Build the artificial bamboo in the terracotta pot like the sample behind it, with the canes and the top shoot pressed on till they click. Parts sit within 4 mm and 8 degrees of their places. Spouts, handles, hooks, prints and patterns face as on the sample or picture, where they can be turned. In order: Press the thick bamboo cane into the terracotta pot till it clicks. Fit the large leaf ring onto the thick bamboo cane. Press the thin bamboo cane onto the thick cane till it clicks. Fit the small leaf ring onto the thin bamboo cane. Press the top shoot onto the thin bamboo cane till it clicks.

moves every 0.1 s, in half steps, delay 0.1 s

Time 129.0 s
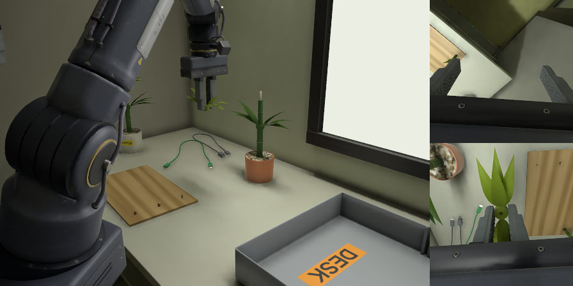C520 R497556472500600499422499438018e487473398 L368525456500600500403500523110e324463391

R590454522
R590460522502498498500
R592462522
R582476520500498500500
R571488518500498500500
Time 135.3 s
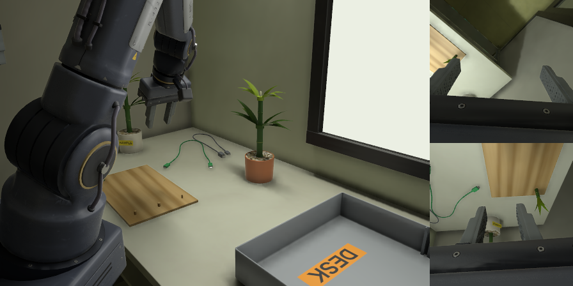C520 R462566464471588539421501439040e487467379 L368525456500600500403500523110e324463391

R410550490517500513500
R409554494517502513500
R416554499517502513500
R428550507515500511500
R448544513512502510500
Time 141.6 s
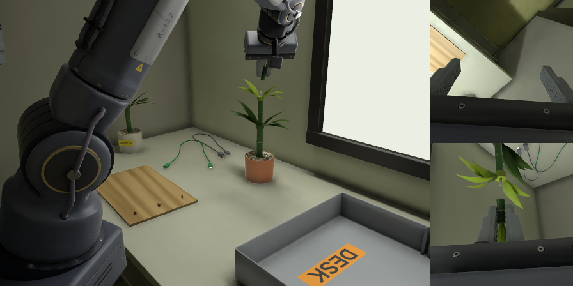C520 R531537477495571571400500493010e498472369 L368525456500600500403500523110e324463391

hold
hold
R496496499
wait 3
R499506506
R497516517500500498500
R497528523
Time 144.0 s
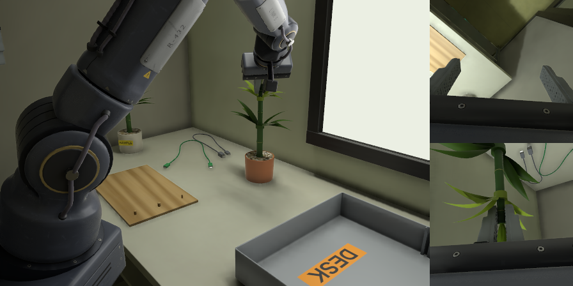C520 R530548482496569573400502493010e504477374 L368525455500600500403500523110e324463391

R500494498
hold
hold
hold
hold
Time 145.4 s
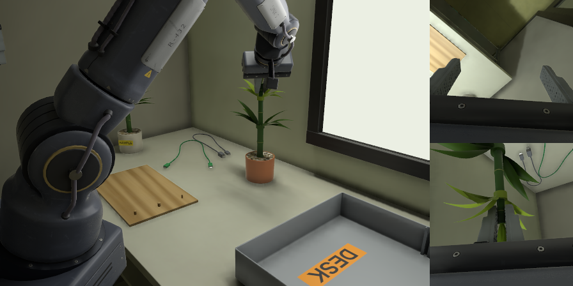C520 R530548482496570571400501493010e503476374 L368525456500600500403500523110e324463391

hold
hold
hold
R498492492
R499482484
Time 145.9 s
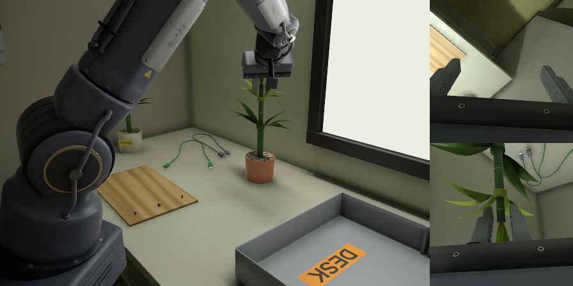C520 R530548482496570571400501493022e503476374 L368525456500600500403500523110e324463391

R499472474
R499468467
R502460459
R502452451500500500538
R502442442
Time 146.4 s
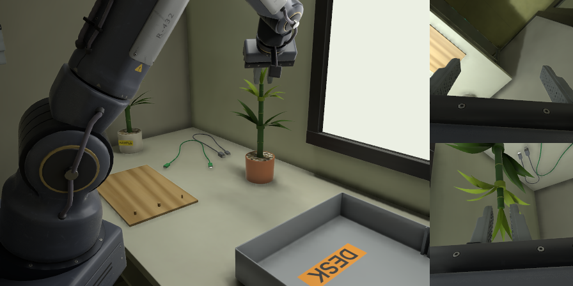C520 R531540474496570571400501494022e498472368 L368525456500600500403500523110e324463391

R501436436
R502442440
R502452451
R501464465
R501476475
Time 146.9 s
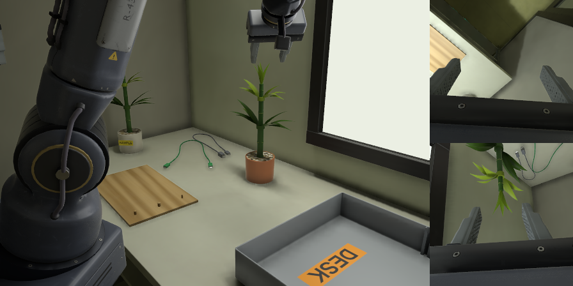C520 R531525459496570571400501494060e486465359 L368525456500600500403500523110e324463391

R500488488
hold
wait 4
R500500498
hold
hold
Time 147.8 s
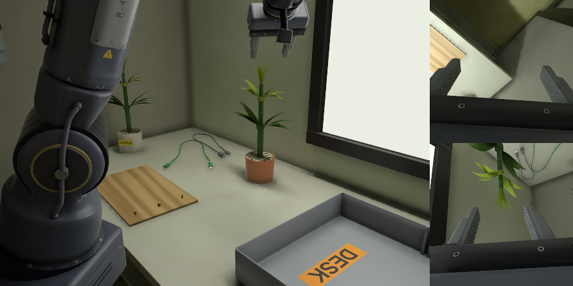C520 R532523457496570571400501493060e483464358 L368525456500600500403500523110e324463391

R499498496
hold
R500498498
hold
hold
hold
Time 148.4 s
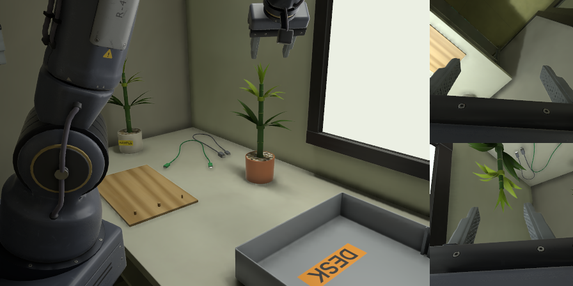C520 R532523457496570571400501493060e483464358 L368525456500600500403500523110e324463391

hold
hold
hold
hold
hold
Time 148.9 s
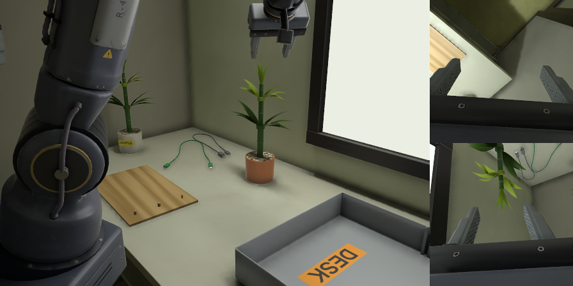C520 R532523457496570571400501493060e483464358 L368525456500600500403500523110e324463391

done
